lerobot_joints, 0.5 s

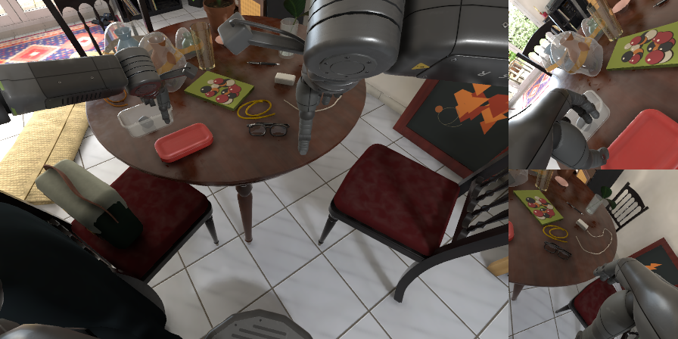R joints 112 19 -85 113 -108 96 -88, 432 6 1046, 0 0 -100, 100 0 0, 96, tips 15 -12 123, 21 106 124, 4 106 125, -13 107 122, -28 104 102. L joints 101 55 -111 90 53 -63 79, 594 390 868, 2 5 -100, -86 -50 -5, 45, tips 15 -17 125, 24 -77 125, 7 -77 126, -10 -40 66, -21 -39 59. Torso joints 247. Camera 109 19 1327, 59 14 -80, 22 -98 -2
{"right_j1.pos": 112.0, "right_j2.pos": 19.3, "right_j3.pos": -85.1, "right_j4.pos": 113.4, "right_j5.pos": -107.8, "right_j6.pos": 95.6, "right_j7.pos": -87.6, "right_grip.pos": 100, "right_thumb_x.pos": 15.0, "right_thumb_y.pos": -12.0, "right_thumb_z.pos": 123.1, "right_index_x.pos": 21.1, "right_index_y.pos": 105.6, "right_index_z.pos": 124.2, "right_middle_x.pos": 4.0, "right_middle_y.pos": 106.3, "right_middle_z.pos": 125.3, "right_ring_x.pos": -12.5, "right_ring_y.pos": 106.7, "right_ring_z.pos": 121.6, "right_little_x.pos": -28.1, "right_little_y.pos": 104.4, "right_little_z.pos": 102.2, "left_j1.pos": 101.3, "left_j2.pos": 55.3, "left_j3.pos": -111.2, "left_j4.pos": 89.8, "left_j5.pos": 52.7, "left_j6.pos": -62.5, "left_j7.pos": 78.6, "left_grip.pos": 47, "left_thumb_x.pos": 14.5, "left_thumb_y.pos": -17.0, "left_thumb_z.pos": 124.5, "left_index_x.pos": 24.0, "left_index_y.pos": -76.6, "left_index_z.pos": 125.4, "left_middle_x.pos": 6.8, "left_middle_y.pos": -76.8, "left_middle_z.pos": 125.8, "left_ring_x.pos": -9.8, "left_ring_y.pos": -40.3, "left_ring_z.pos": 65.8, "left_little_x.pos": -21.1, "left_little_y.pos": -39.3, "left_little_z.pos": 59.2, "t1.pos": 247.1}

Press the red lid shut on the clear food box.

{"right_j1.pos": 111.9, "right_j2.pos": 19.2, "right_j3.pos": -85.1, "right_j4.pos": 113.3, "right_j5.pos": -107.8, "right_j6.pos": 95.6, "right_j7.pos": -87.6, "right_grip.pos": 100, "right_thumb_x.pos": 14.9, "right_thumb_y.pos": -12.0, "right_thumb_z.pos": 123.1, "right_index_x.pos": 21.1, "right_index_y.pos": 105.6, "right_index_z.pos": 124.2, "right_middle_x.pos": 3.9, "right_middle_y.pos": 106.3, "right_middle_z.pos": 125.3, "right_ring_x.pos": -12.6, "right_ring_y.pos": 106.7, "right_ring_z.pos": 121.6, "right_little_x.pos": -28.2, "right_little_y.pos": 104.3, "right_little_z.pos": 102.2, "left_j1.pos": 97.1, "left_j2.pos": 49.5, "left_j3.pos": -109.3, "left_j4.pos": 90.2, "left_j5.pos": 52.6, "left_j6.pos": -73.4, "left_j7.pos": 97.1, "left_grip.pos": 47, "left_thumb_x.pos": 14.6, "left_thumb_y.pos": -17.0, "left_thumb_z.pos": 124.5, "left_index_x.pos": 24.0, "left_index_y.pos": -75.8, "left_index_z.pos": 125.5, "left_middle_x.pos": 6.8, "left_middle_y.pos": -76.8, "left_middle_z.pos": 125.7, "left_ring_x.pos": -9.8, "left_ring_y.pos": -40.3, "left_ring_z.pos": 65.8, "left_little_x.pos": -21.8, "left_little_y.pos": -39.4, "left_little_z.pos": 58.9, "t1.pos": 246.9}
